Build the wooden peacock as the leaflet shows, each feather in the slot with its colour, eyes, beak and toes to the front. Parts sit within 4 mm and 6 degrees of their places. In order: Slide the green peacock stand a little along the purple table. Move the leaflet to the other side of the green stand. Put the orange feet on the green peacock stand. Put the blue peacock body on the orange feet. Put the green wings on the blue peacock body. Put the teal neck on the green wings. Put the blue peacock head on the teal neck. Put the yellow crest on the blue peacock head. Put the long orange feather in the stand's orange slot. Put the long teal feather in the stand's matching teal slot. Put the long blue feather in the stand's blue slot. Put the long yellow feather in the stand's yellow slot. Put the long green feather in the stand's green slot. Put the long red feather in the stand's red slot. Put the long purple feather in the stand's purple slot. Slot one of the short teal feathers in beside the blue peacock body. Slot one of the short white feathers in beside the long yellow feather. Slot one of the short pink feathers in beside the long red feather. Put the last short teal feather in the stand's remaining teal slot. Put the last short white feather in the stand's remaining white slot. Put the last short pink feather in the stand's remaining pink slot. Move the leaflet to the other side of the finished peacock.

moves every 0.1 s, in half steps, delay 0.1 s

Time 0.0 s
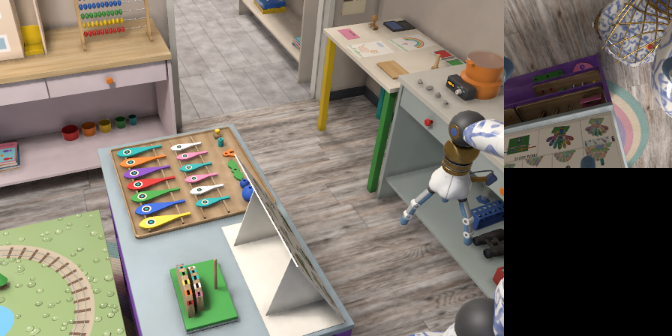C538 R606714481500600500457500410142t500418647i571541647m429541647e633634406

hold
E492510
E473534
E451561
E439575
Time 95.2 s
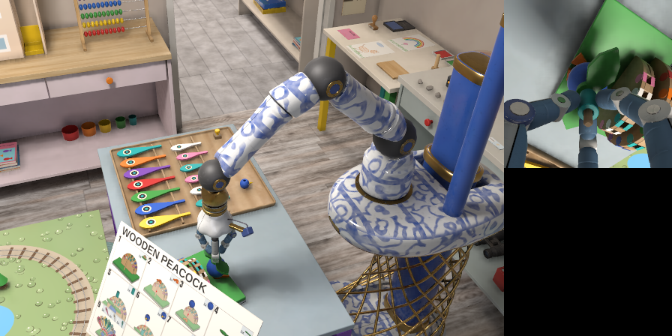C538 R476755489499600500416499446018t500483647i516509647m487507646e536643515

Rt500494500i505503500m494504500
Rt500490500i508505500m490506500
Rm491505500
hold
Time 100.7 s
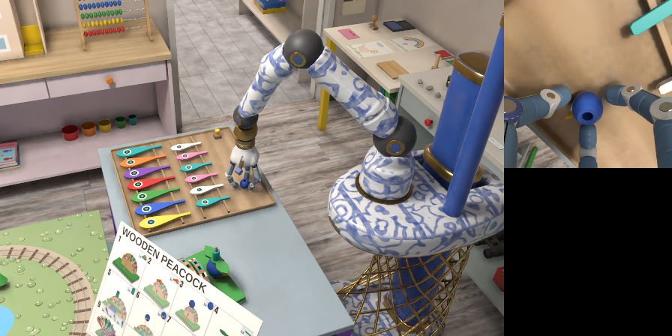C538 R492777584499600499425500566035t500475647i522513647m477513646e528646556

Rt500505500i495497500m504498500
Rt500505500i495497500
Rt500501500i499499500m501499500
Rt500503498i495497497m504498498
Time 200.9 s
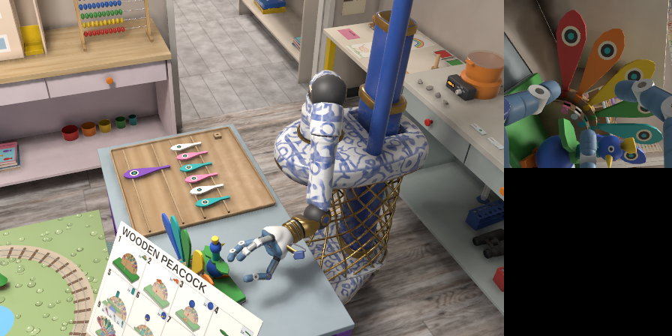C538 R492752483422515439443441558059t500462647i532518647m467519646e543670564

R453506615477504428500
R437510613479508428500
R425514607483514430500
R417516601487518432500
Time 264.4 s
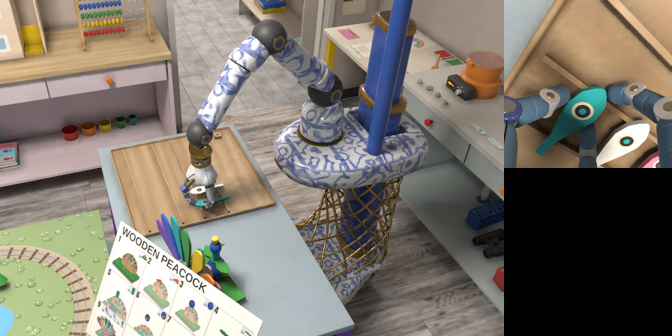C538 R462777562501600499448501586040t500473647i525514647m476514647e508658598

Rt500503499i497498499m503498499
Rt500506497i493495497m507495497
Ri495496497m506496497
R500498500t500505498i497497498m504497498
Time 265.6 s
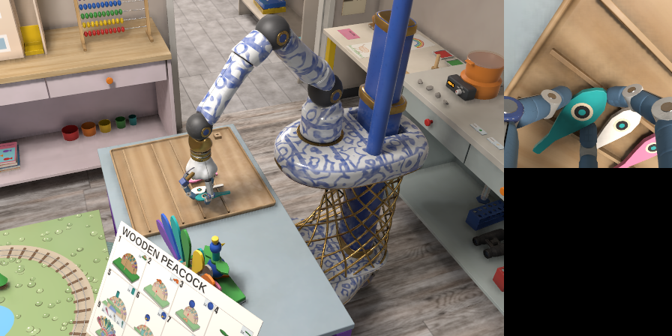C538 R462770562501600499448501586037t500474647i523514646m477514646e511655599

R500490500i498496499
R500496500
hold
hold
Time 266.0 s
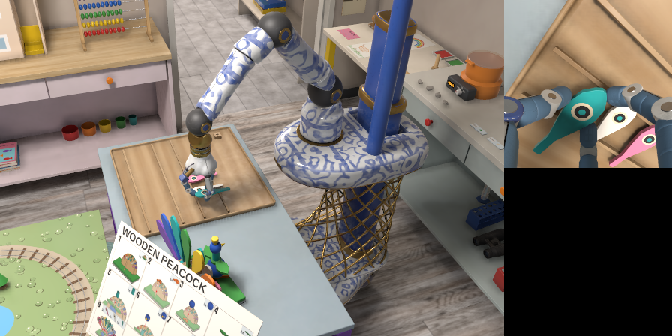C538 R462768562501600499448501586037t500474647i523514646m478514646e512654600

R500492486494498508500
R502482468484496516500
R505466444472492528500m502496498
R503456422460490538500
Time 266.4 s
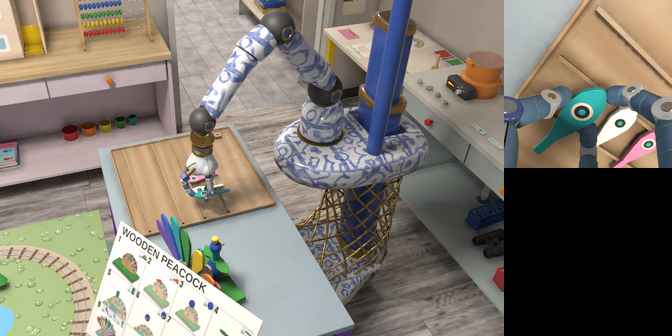C538 R462765556492599491446504584037t500474647i523513646m478513646e517650602

R503446406451492545500
R503442396449492549500t500506498i497496499m503495499
R503440392449496553500i496496499
R501440388451500555500m504494499
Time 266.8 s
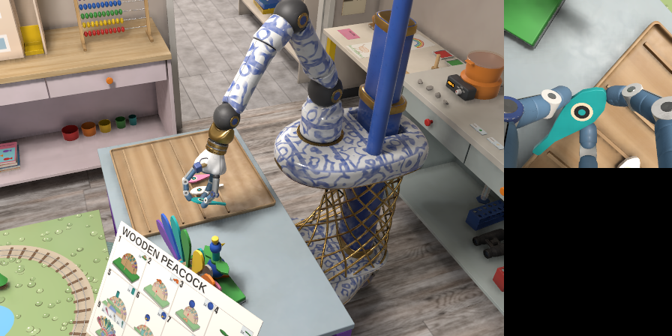C538 R461753535462582457439512578037t500474647i523513646m477513646e526644603

R503442386455504557500
R503446386459508562500
R501452386463514566500m504495498
R501462390469518564500
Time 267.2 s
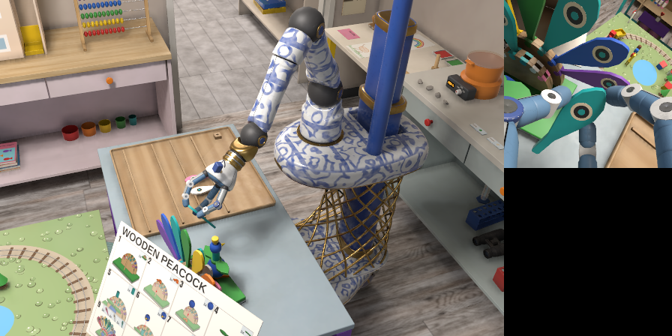C538 R461740510433542439437510577037t500474647i523513646m477513647e535652584

R503478406477516556500
R505494428483514544500
R505506456490508528500
R504512478496504514500
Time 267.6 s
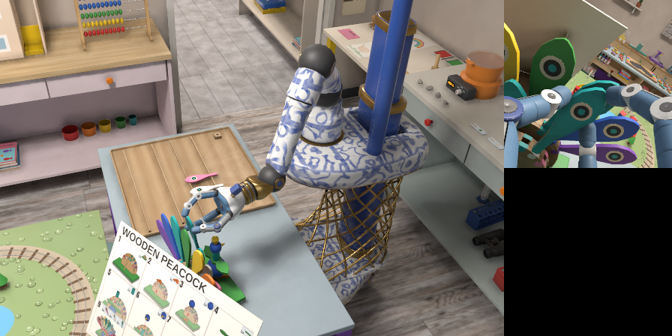C538 R461735491417506444444500583037t500474647i523513646m477513646e540667567

R500510492i497495498
R500508496
R500504500
Rt500505499i499497500m502497499
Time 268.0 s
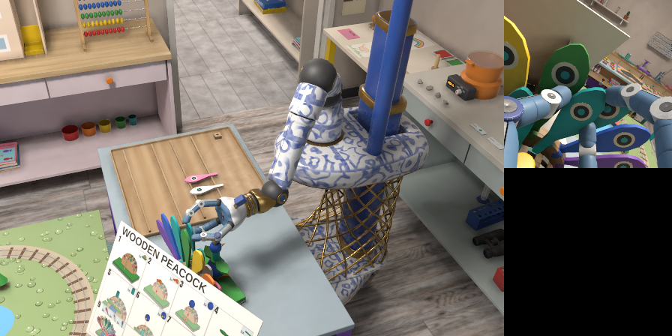C538 R461737490417502445445499583037t500473647i523513646m477512646e540670565

hold
Rt500505498
Rt500506498i498497499
R500504500498498502500
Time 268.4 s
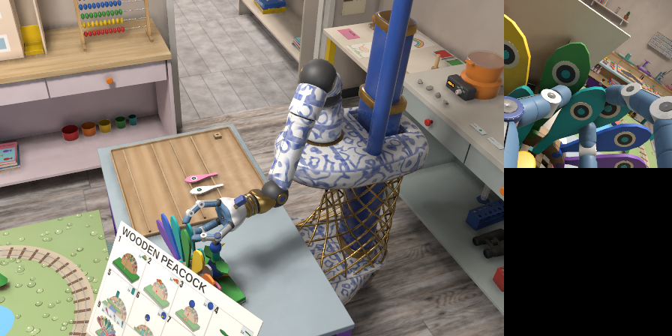C538 R461737490417502445445499583037t500473647i523513647m477513646e540670565

R500510500496496502500
R500512500
R500508500
R502508500
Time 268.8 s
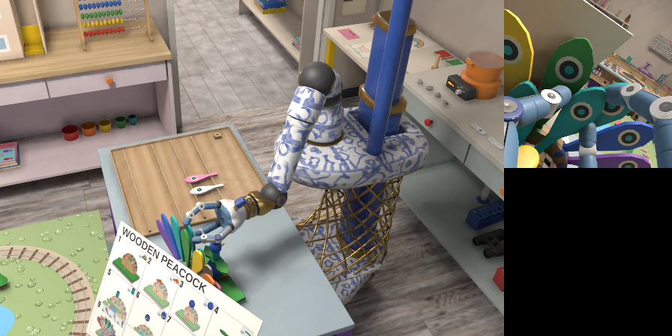C538 R461739490418500443443500582037t500473647i523513647m477513646e539672564

R502510500
R500510498
R500506498
R500502500
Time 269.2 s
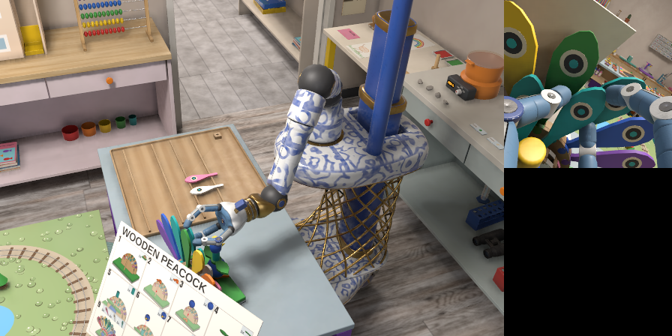C538 R462741489418500443443500582037t500473647i523513646m477513646e539673563

hold
R500500500
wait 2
R502506500
R502512498
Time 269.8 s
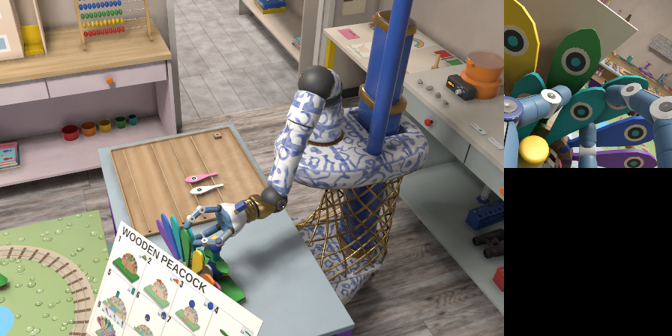C538 R462742489418500443443500582037t500473647i523513646m477513646e539674562

hold
hold
R500500502
hold
Rt500505498i499498499m501497499
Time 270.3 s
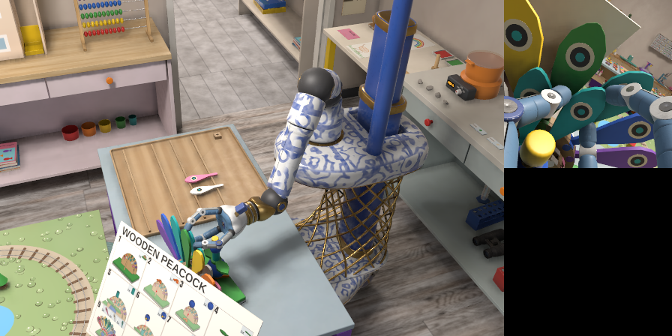C538 R462743489418500443443500582037t500473647i523513646m477513646e538675562

Rt500502500i500499500m500499500
Rt500499500i501500500m499500500
Rt500498500i501500500m499501500
Rt500498500i502501500m498501500
Rt500498500i502501500m498501500
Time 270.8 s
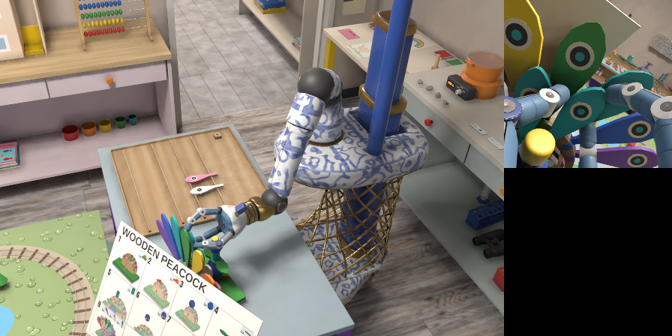C538 R462743489418500443443500582041t500471647i525513647m476514647e538675562

Rt500498500m498501500
Ri501501500
R500498500500498498500
R502496502504492488500
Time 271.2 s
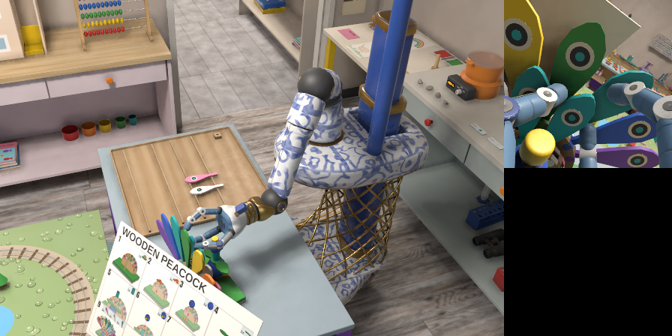C538 R462743489418501443443500582045t500469647i526515647m474515647e538674562

R506492504506484476500
R510486504508480470500
R510484502510478468500
R510484500508480470500
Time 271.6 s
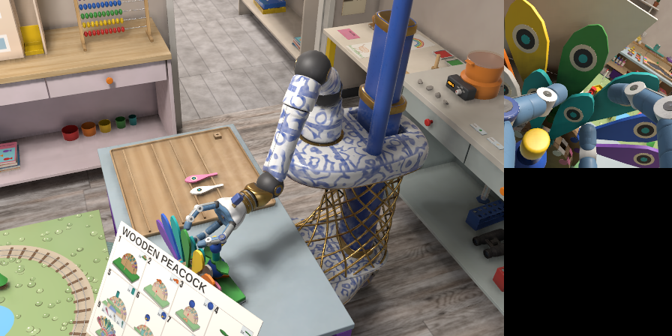C538 R464741489428520433433508574045t500469647i526515647m474515647e535663572

R508488500506484478500
R508498496504492488500
R506508494
R504514494
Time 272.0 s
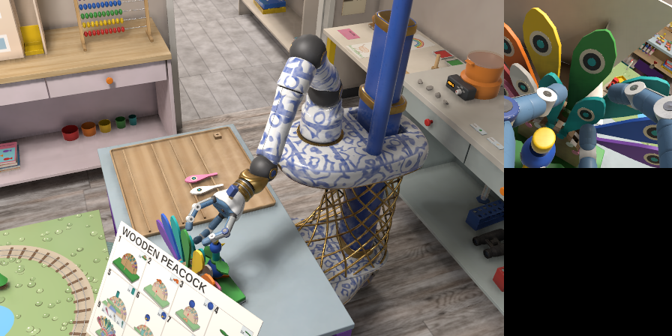C538 R466741488436529429429513570045t500469647i526515647m474515647e533659576

R502512496500498500500
R502510496
R502508498
hold
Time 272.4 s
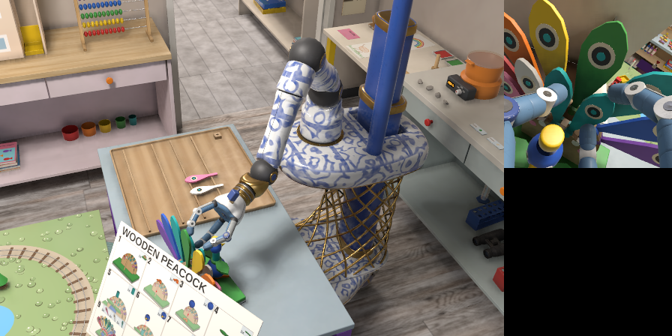C538 R466743488436529429429513569045t500469647i527515647m474515647e532661575

R500500500
Ri499501500
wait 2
R502496502
R506490508500500498500
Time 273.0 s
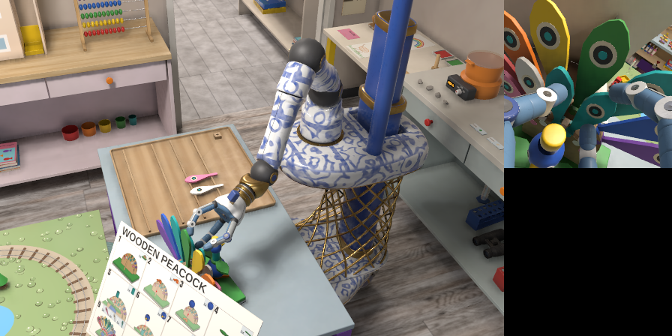C538 R467743488436529429429513569045t500469647i527516647m474515647e533660575

R508478524502502496500
R507470542506502492500
R503470564514502482500i500499500
R495480586522502472500
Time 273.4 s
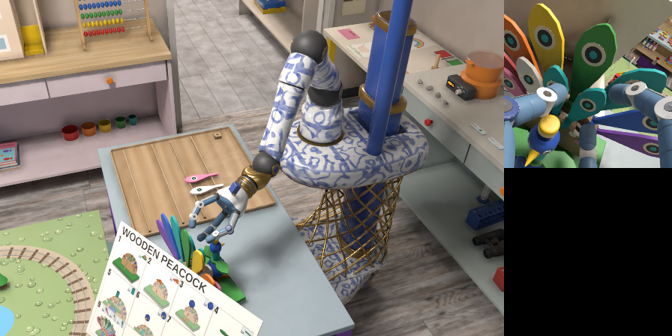C538 R468738494437535430430514570045t500469647i526516647m474515647e535652584

R487500600528504466500
R479520606532504464500
R475536608534504462500
R473546608534506462500
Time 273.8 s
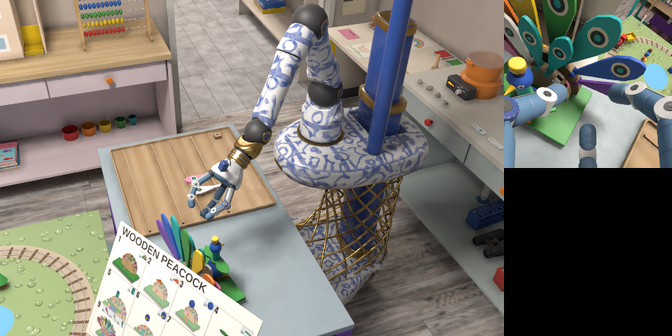C538 R465740516448562442435515575045t500469647i526515647m474515647e533644600

R475552606534506464500
R475552604532506464500
R477550606532506464500
R479550608534506464500e456514511
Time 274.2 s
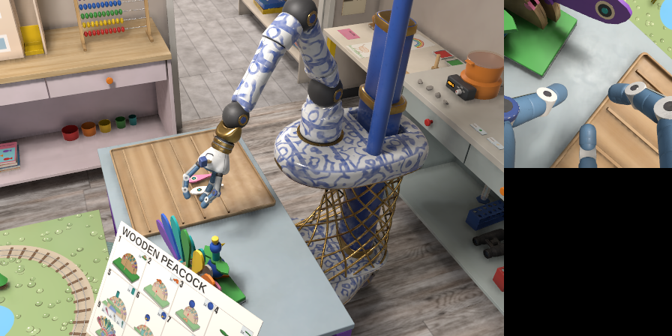C538 R461752540466586462442513581045t500469647i526515647m474515647e525644605

R483550606536504464500e454520503
R483550606534504466500
R485548598530504470500
R489542588528504474500
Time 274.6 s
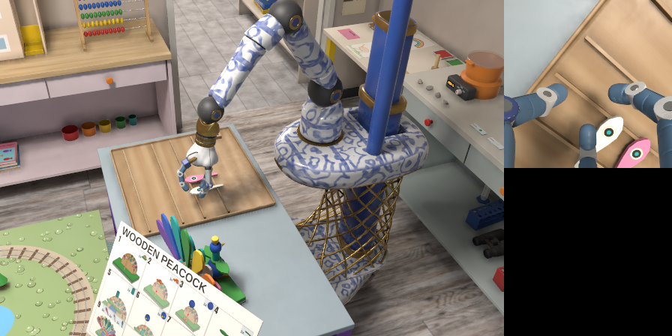C538 R458763563488598486447506585045t500469647i526515647m474515647e515649606

R493532564520502482500
R496522540512502488500
R498510520
R498502506504500498500
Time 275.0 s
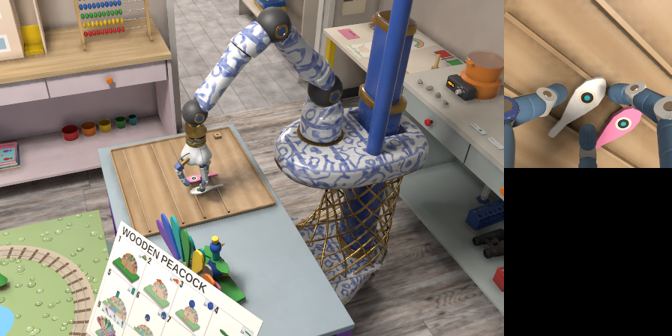C538 R456770576500600498449502586045t500469647i526515647m474515647e510653605

R500500500
hold
R500502500t500499500i501501500m498501500
R500506500
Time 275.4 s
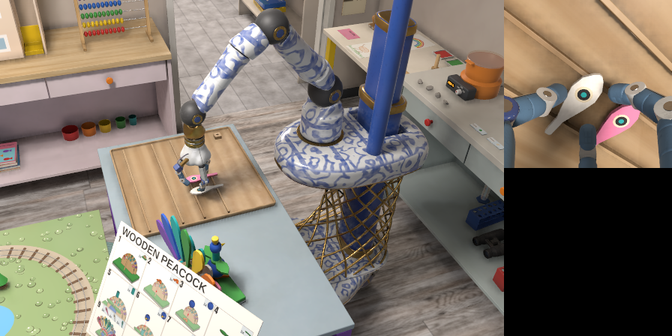C538 R456770576501600500449501586045t500469647i526515647m474515647e510653604

R500514500
R500526500
R502532500i501500500
R502528500
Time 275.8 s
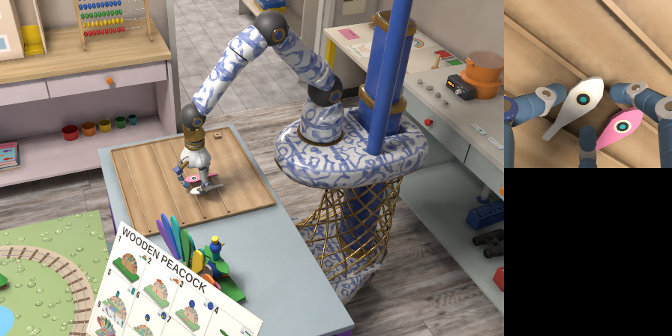C538 R456774576501600500449501586048t500468647i527516647m472516647e508655603

R500516500
R500508500
hold
hold
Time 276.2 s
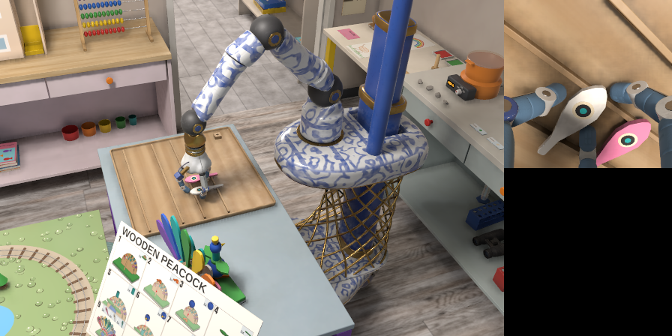C538 R456778576501600500449501586048t500468647i528516647m472516647e507657602

hold
Rt500506500i495497500m505497500
hold
Rt500506500i495497500
Rt500502500i495497500m505497500
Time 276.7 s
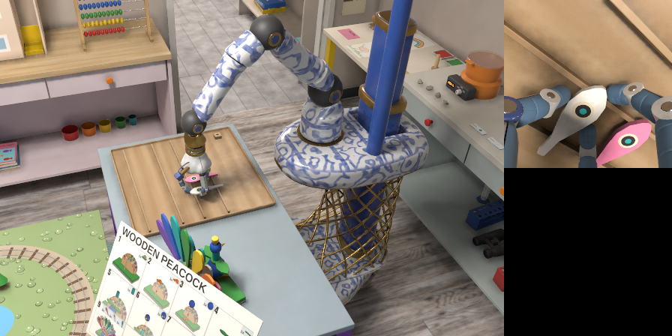C538 R457778576501600500449501586040t500473647i524514647m476514647e507656602

Rt500504498i496498498m504498498
Rt500507497i493496497m507496497
R500496500t500508497
R500492500i495495498
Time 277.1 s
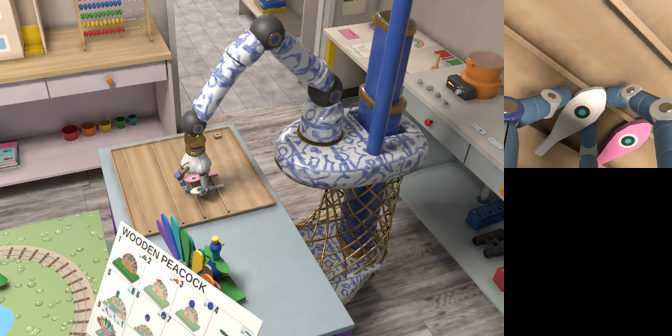C538 R456777576501600500449501586036t500474647i521514646m479514646e507656602

R500486500t500507498m503495498
R500480500i497495498
R500474500
R500470500
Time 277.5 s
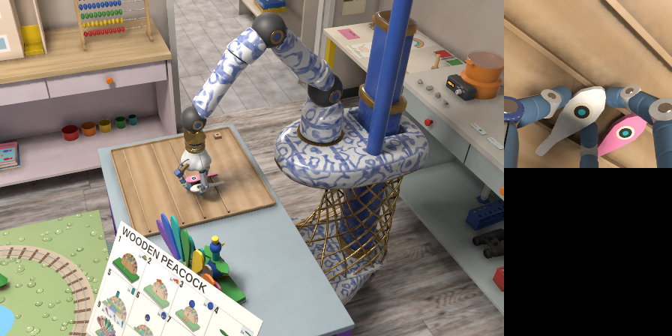C538 R456773576501600499449501586035t500473647i521513646m479514646e509654603

R500472500m502494499
R500476500
R500484500
hold
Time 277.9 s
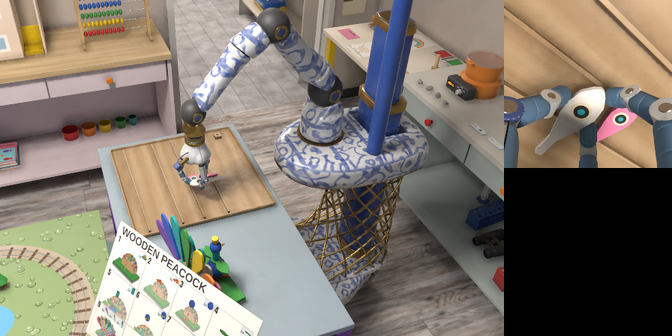C538 R456768576501600499449501586036t500473647i521513646m478513646e511652604

Ri498495499
hold
hold
R500494486492500508500
R500488466484500518500
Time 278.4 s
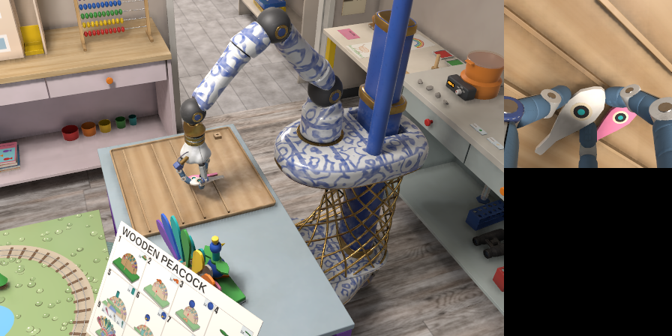C538 R456768575499600497449502586036t500473647i522513646m478513646e512651605

R499478440474504532500
R499472414463508542500
R499466396455510547500
R499462388449514549500
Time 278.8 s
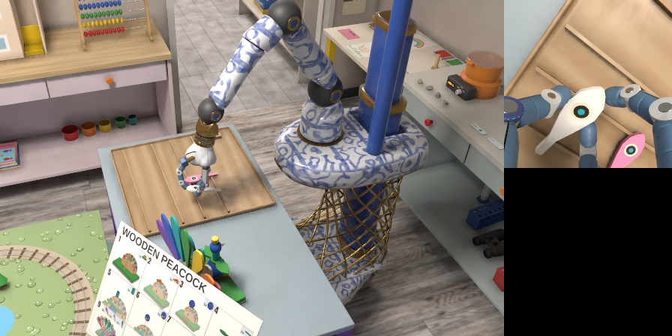C538 R455762557470592474452509587036t500473647i522513646m478513646e520646606

R499460384447516549500
R499458384449516549500
R499456384449514549500e503526442
R499456384447514549500
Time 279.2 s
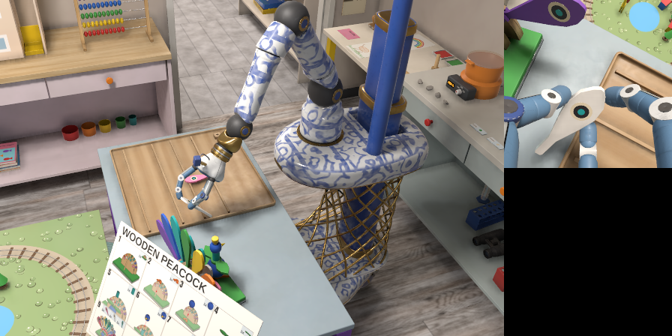C538 R454752531437560450456526586036t500473647i522513646m478513646e523648598

R499456384447514551500
R499460390449512551500
R501470408457508543500
R501484430466506534500
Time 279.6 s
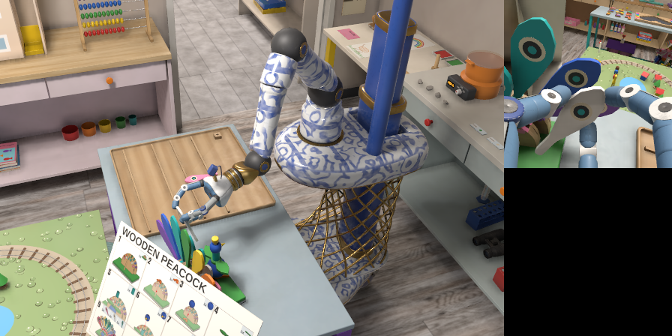C538 R453742508419515443452540579036t500473647i522513646m478513646e520662580

R503496456478504522500
R504506476490500512500
R504508490
R502506496
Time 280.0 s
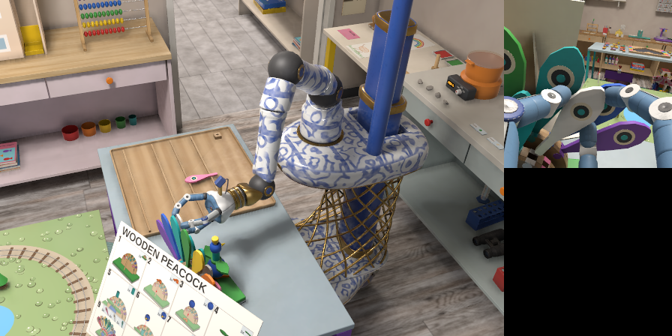C538 R454742502417501444449542575036t500473647i522513646m478513646e519670574

hold
hold
R500500500t500508497i499495499m502495499
hold
hold
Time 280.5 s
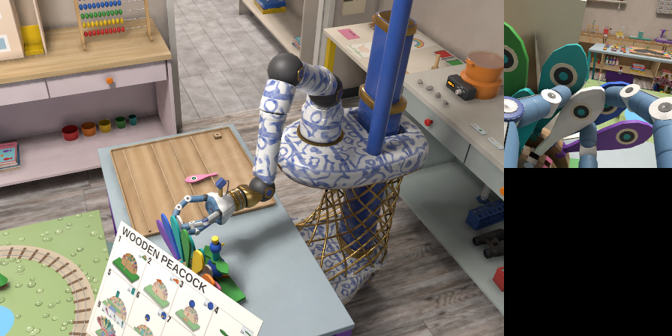C538 R454742501418501443449542575036t500473647i522512646m478513646e519670573

R500504496
R500510494i498498499m504494497
R502510494
R502508496
